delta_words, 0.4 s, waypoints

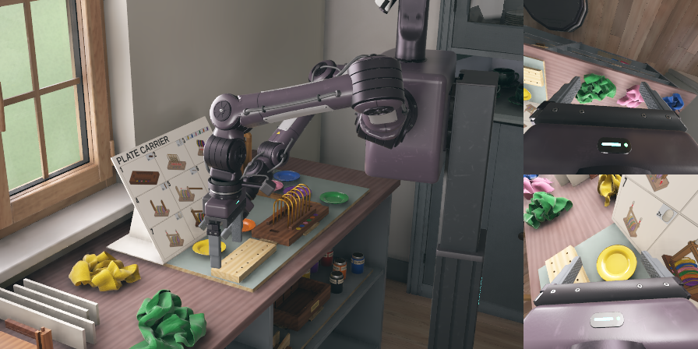R -130 899 1877, -60 61 -53, -56 16 81, 110. L -69 687 1348, 0 100 0, -31 0 -95, 110. Base. Camera 973, 0 36 93, 100 0 0

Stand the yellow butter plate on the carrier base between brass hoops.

R left 12 down 18 near 7 tipaway 6 ccw 6 tipleft 7 L away 1 tipaway 0 B500500500
